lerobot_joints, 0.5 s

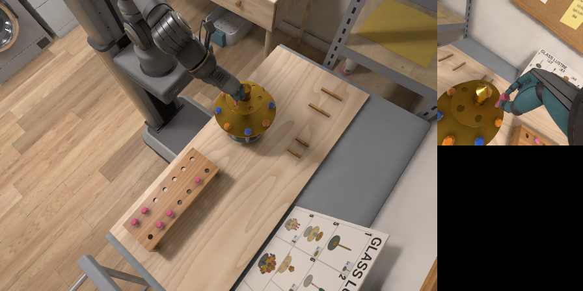R joints 7 -6 -11 108 27 46 -24, 472 -50 256, 2 25 -97, 100 -6 1, 8, tips 13 26 104, 13 54 105, 6 38 52. Torso joints 525. Base. Camera 705 -328 804, -30 24 -92, 77 63 -8
{"j1.pos": 7.3, "j2.pos": -5.5, "j3.pos": -10.8, "j4.pos": 108.3, "j5.pos": 27.4, "j6.pos": 46.0, "j7.pos": -24.0, "grip.pos": 9, "thumb_x.pos": 12.8, "thumb_y.pos": 25.7, "thumb_z.pos": 104.1, "index_x.pos": 13.5, "index_y.pos": 54.1, "index_z.pos": 105.2, "middle_x.pos": 5.8, "middle_y.pos": 37.7, "middle_z.pos": 52.4, "t1.pos": 525.2, "forward.pos": 0.0, "left.pos": 0.0, "turn_left.pos": 0.0}

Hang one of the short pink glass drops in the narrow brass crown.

{"j1.pos": 6.8, "j2.pos": -4.0, "j3.pos": -10.9, "j4.pos": 113.6, "j5.pos": 29.7, "j6.pos": 39.7, "j7.pos": -28.1, "grip.pos": 0, "thumb_x.pos": 13.7, "thumb_y.pos": 36.1, "thumb_z.pos": 101.2, "index_x.pos": 14.7, "index_y.pos": 44.3, "index_z.pos": 102.2, "middle_x.pos": 5.8, "middle_y.pos": 37.7, "middle_z.pos": 52.3, "t1.pos": 525.2, "forward.pos": 0.0, "left.pos": 0.1, "turn_left.pos": 0.0}
